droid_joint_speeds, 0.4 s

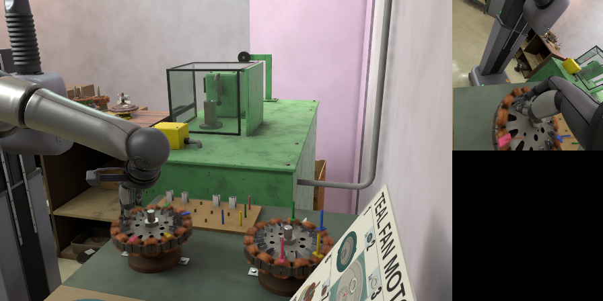R joints 126 54 29 71 151 97 62, 419 -329 96, -17 -4 -98, -46 89 5, 1, tips 13 28 105, 14 46 106, 6 37 59, -8 34 52. Torso joints 707. Base. Camera 712 -982 449, -13 94 -31, 99 13 -3

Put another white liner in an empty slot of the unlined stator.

[-0.06, 0.00, 0.00, 0.00, -0.01, -0.05, -0.03, 1.00, 0.000, 0.000, 0.000, 0.000, 0.000, 0.000, 0.000, 0.000, 0.000, 0.000, 0.000, 0.000, 0.000, 0.000, 0.000, 0.000]
